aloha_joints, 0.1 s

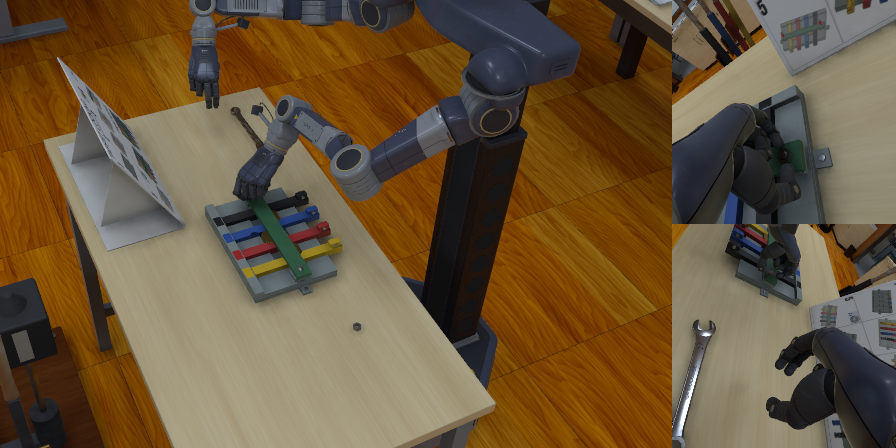R joints 76 64 -71 64 96 -91 -85, 444 -439 972, 0 0 -100, 36 93 0, 35, tips 14 22 124, 24 71 125, 7 71 126, -10 40 66, -22 39 59. L joints -18 62 -89 66 28 -89 106, 459 -131 890, 0 0 -100, -96 -30 0, 11, tips 18 -28 106, 18 -66 108, 6 -43 74, -10 -41 66, -21 -39 60. Torso joints 664. Base. Camera 1056 1321 2307, -36 -63 -69, -89 45 5
[-0.310, 1.083, -1.552, 1.145, 0.484, -1.557, 1.855, 0.12, 0.018, -0.028, 0.106, 0.018, -0.066, 0.108, 0.006, -0.043, 0.074, -0.010, -0.041, 0.066, -0.021, -0.039, 0.060, 1.333, 1.120, -1.237, 1.123, 1.667, -1.595, -1.481, 0.36, 0.014, 0.022, 0.124, 0.024, 0.071, 0.125, 0.007, 0.071, 0.126, -0.010, 0.040, 0.066, -0.022, 0.039, 0.059, 0.664, 0.000, 0.000, 0.000]

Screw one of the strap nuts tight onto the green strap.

[-0.297, 1.082, -1.559, 1.157, 0.481, -1.543, 1.836, 0.12, 0.017, -0.029, 0.106, 0.018, -0.066, 0.107, 0.006, -0.044, 0.073, -0.010, -0.041, 0.066, -0.021, -0.039, 0.059, 1.333, 1.120, -1.237, 1.125, 1.667, -1.595, -1.479, 0.36, 0.015, 0.021, 0.124, 0.024, 0.070, 0.125, 0.007, 0.071, 0.126, -0.010, 0.040, 0.066, -0.021, 0.040, 0.059, 0.664, 0.000, 0.000, 0.000]
